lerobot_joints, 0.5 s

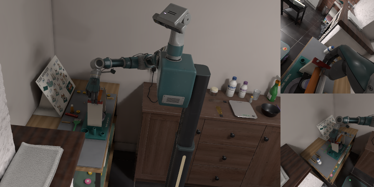R joints 31 54 -37 103 93 -75 -60, 453 -173 246, 1 3 -100, 2 100 3, 12, tips 15 32 124, 24 59 126, 6 59 125, -10 43 56, -22 41 51. Torso joints 844. Base. Camera 209 1233 1194, -1 -85 -52, -99 -5 10
{"j1.pos": 31.0, "j2.pos": 54.3, "j3.pos": -36.9, "j4.pos": 102.9, "j5.pos": 93.2, "j6.pos": -74.9, "j7.pos": -60.3, "grip.pos": 12, "thumb_x.pos": 15.4, "thumb_y.pos": 32.2, "thumb_z.pos": 124.1, "index_x.pos": 23.9, "index_y.pos": 58.8, "index_z.pos": 125.7, "middle_x.pos": 6.3, "middle_y.pos": 59.1, "middle_z.pos": 125.5, "ring_x.pos": -10.0, "ring_y.pos": 42.9, "ring_z.pos": 55.8, "little_x.pos": -21.8, "little_y.pos": 41.3, "little_z.pos": 51.1, "t1.pos": 844.4, "forward.pos": 0.0, "left.pos": 0.0, "turn_left.pos": 0.0}

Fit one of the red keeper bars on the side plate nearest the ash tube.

{"j1.pos": 31.0, "j2.pos": 54.3, "j3.pos": -36.9, "j4.pos": 102.9, "j5.pos": 93.2, "j6.pos": -74.9, "j7.pos": -60.2, "grip.pos": 19, "thumb_x.pos": 15.1, "thumb_y.pos": 28.6, "thumb_z.pos": 124.3, "index_x.pos": 24.2, "index_y.pos": 61.5, "index_z.pos": 125.6, "middle_x.pos": 6.4, "middle_y.pos": 61.8, "middle_z.pos": 125.6, "ring_x.pos": -10.1, "ring_y.pos": 43.1, "ring_z.pos": 55.4, "little_x.pos": -21.2, "little_y.pos": 40.5, "little_z.pos": 51.8, "t1.pos": 844.3, "forward.pos": -0.1, "left.pos": -0.1, "turn_left.pos": 0.0}
